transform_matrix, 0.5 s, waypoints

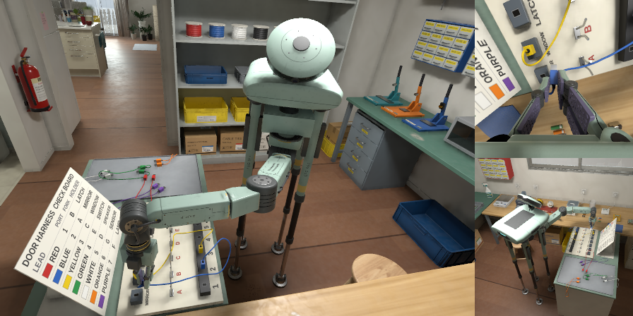R 762 -392 107, 3 0 -100, -2 100 0, 13. Base. Camera 1217 -108 861, -84 -7 -54, -13 99 7
matrix: -0.999 -0.017 0.035 0.762 -0.017 1.000 0.004 -0.392 -0.035 0.003 -0.999 0.107; gripper: 0.013
base: 0.000 0.000 0.000

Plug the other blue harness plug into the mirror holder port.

matrix: -0.804 -0.327 0.496 0.764 -0.274 0.945 0.179 -0.416 -0.527 0.008 -0.850 0.100; gripper: 0.000
